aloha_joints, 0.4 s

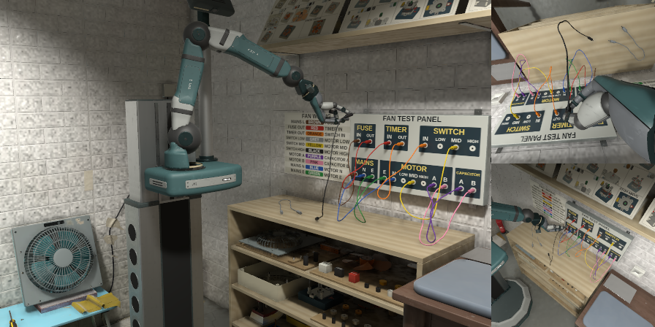R joints -61 3 115 14 -152, 361 489 411, 71 69 -13, -34 16 -93, 1, tips 16 36 124, 16 59 125, 7 44 64. Torso joints 660. Base. Camera 1345 -812 457, -76 64 -14, 64 76 -1
[-1.066, 0.047, 2.005, 0.247, -2.653, 0.01, 0.016, 0.036, 0.124, 0.016, 0.059, 0.125, 0.007, 0.044, 0.064, 0.660, 0.000, 0.000, 0.000]

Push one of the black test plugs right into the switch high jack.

[-1.065, 0.048, 2.004, 0.247, -2.653, 0.00, 0.016, 0.042, 0.122, 0.017, 0.052, 0.123, 0.007, 0.044, 0.063, 0.660, 0.059, 0.000, 0.002]
